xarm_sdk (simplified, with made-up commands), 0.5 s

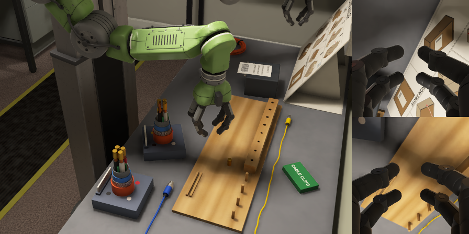R 386 -101 933, 0 0 -100, 65 76 0, 24, tips 19 -20 147, 18 20 146, -18 20 146, -18 -20 146. L 354 574 978, 0 0 -100, 82 58 0, 15, tips 18 16 147, 18 -15 147, -18 -15 147, -18 15 147. Base. Camera 794 -866 1626, -45 66 -61, 83 56 0
right.set_servo_cartesian([385.9, -101.4, 933.3, -179.8, 0.1, 139.8])
right.set_gripper_position(162)
right.move_thumb(18.5, -19.7, 147.1)
right.move_index(18.4, 20.3, 146.3)
right.move_middle(-18.4, 20.0, 146.4)
right.move_ring(-18.4, -19.6, 146.4)
left.set_servo_cartesian([354.0, 574.0, 977.9, -179.8, 0.0, 125.2])
left.set_gripper_position(101)
left.move_thumb(18.4, 15.5, 146.6)
left.move_index(18.4, -15.4, 146.8)
left.move_middle(-18.4, -15.4, 146.8)
left.move_ring(-18.4, 15.4, 146.8)
base.move(0.0, 0.0, 0.0)

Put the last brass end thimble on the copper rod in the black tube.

right.set_servo_cartesian([403.1, -102.9, 918.2, -180.0, 0.0, 117.5])
right.set_gripper_position(163)
right.move_thumb(18.5, -19.8, 147.1)
right.move_index(18.4, 20.1, 146.2)
right.move_middle(-18.4, 20.1, 146.4)
right.move_ring(-18.4, -19.2, 146.3)
left.set_servo_cartesian([353.9, 573.9, 978.0, -179.8, 0.0, 125.2])
left.set_gripper_position(103)
left.move_thumb(18.4, 16.2, 145.9)
left.move_index(18.4, -15.7, 146.9)
left.move_middle(-18.4, -15.7, 146.9)
left.move_ring(-18.4, 15.7, 146.9)
base.move(-0.1, -0.1, 0.0)
